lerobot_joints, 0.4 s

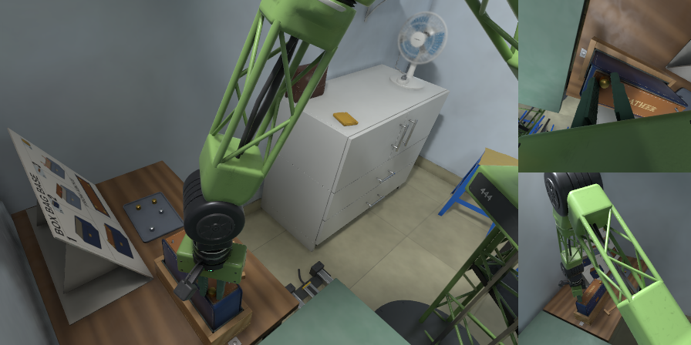R joints -7 52 109 1 19 112, 817 98 145, 0 0 -100, 96 -26 0, 21. Torso joints 816. Base. Camera 810 445 730, -13 -77 -62, -99 8 9
{"j1.pos": -7.3, "j2.pos": 51.7, "j3.pos": 109.3, "j4.pos": 0.8, "j5.pos": 19.0, "j6.pos": 111.8, "grip.pos": 21, "t1.pos": 815.6, "forward.pos": 0.0, "left.pos": 0.0, "turn_left.pos": 0.0}

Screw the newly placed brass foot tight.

{"j1.pos": -7.3, "j2.pos": 51.7, "j3.pos": 109.3, "j4.pos": 0.6, "j5.pos": 19.2, "j6.pos": 74.3, "grip.pos": 21, "t1.pos": 815.6, "forward.pos": 0.1, "left.pos": 0.1, "turn_left.pos": 0.0}
